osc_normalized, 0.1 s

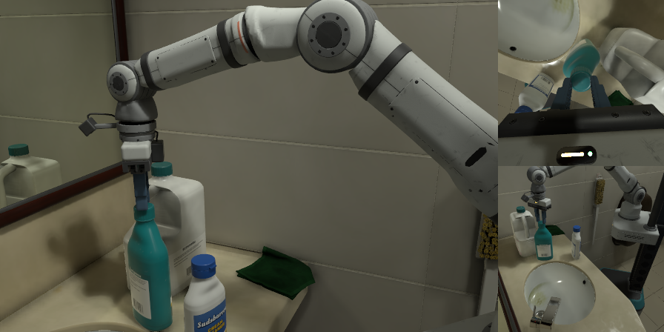R 550 459 263, 0 0 -100, 97 -23 0, 29. Camera -281 557 572, 90 -34 -29, -36 -93 -1

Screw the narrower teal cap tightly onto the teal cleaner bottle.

[0.001, 0.000, 0.063, 0.008, -0.002, 0.007, -0.25]
